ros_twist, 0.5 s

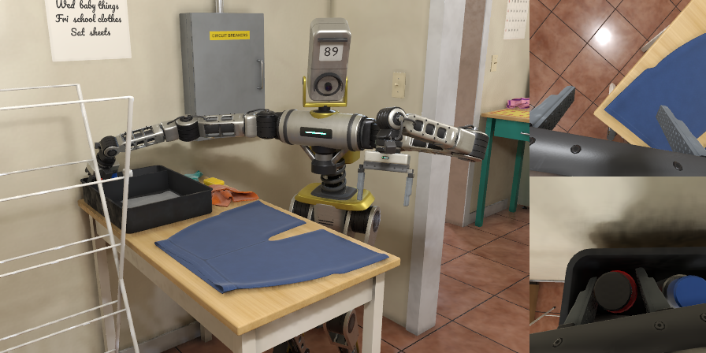R 368 -804 65, -11 -58 -81, -98 19 0, 49. L 425 330 203, 26 2 -97, 8 -100 0, 110. Base. Camera 1662 676 631, -84 -47 -28, -49 87 -1

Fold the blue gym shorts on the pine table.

right_twist: {linear: {x: 0.012, y: 0.073, z: 0.150}, angular: {x: 0.00, y: 0.00, z: 0.00}}
right_gripper: {position: 0.049}
left_twist: {linear: {x: 0.000, y: 0.000, z: 0.000}, angular: {x: 0.00, y: 0.00, z: 0.00}}
left_gripper: {position: 0.110}
cmd_vel: {linear: {x: 0.000, y: 0.000}, angular: {z: 0.000}}
